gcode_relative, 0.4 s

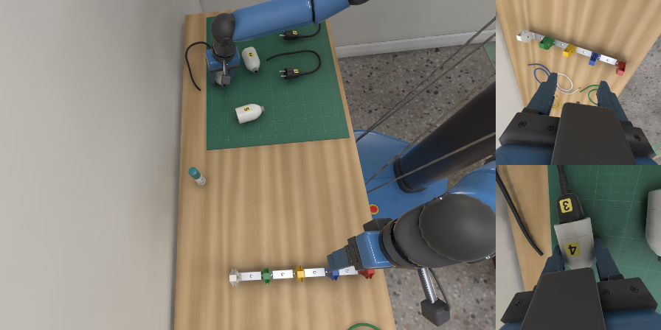R 675 -261 25, 22 -16 -96, -96 -21 -18, 49. L 426 348 210, 31 13 -94, -95 3 -31, 66. Base. Camera 572 339 752, 5 -35 -93, -99 9 -9

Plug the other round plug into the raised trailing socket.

T1 G91 G1 X-0.3 Y0.4 Z-2.5 A0.0 B0.0 C0.0 S71.9
